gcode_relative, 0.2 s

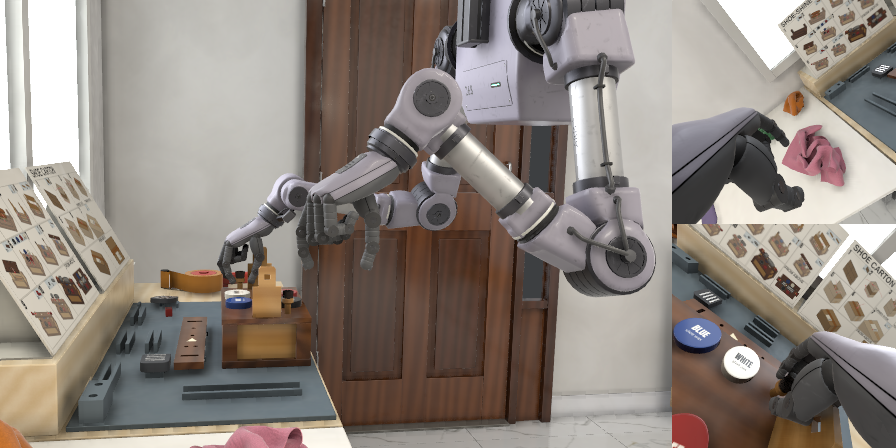R 477 -380 137, 2 -1 -100, 100 0 2, 26, tips 15 26 124, 22 67 125, 5 68 125, -12 41 62, -27 39 56. L 380 300 294, 0 0 -100, -100 0 0, 38, tips 15 -10 124, 24 -82 125, 5 -44 74, -11 -40 66, -27 -38 59. Base. Camera 522 1129 438, -16 -98 -12, -99 16 2

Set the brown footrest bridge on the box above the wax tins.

T1 G91 G1 X2.8 Y1.4 Z12.5 A0.0 B0.0 C0.0 S41.5
T1 M100 (thumb) 0.5 -6.6 0.0
T1 M100 (index) 0.9 6.7 0.0
T1 M100 (middle) 0.0 7.3 -0.5
T1 M100 (ring) 0.0 -0.2 1.8
T2 G91 G1 X0.0 Y0.0 Z0.0 A0.0 B0.0 C0.0 S38.1
